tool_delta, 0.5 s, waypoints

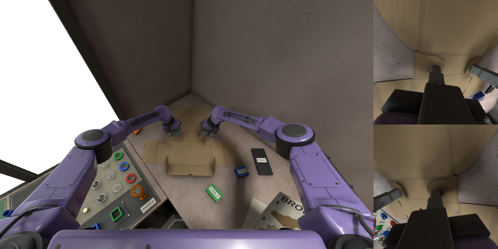R 94 713 476, -37 93 1, 93 37 -2, 0. L -48 713 480, 38 93 0, 93 -38 -2, 0. Base. Head 0 52. Camera 736, 0 79 62, 100 0 0

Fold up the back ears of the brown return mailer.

R492511428479498492501 L494479424521500500500 B500500500
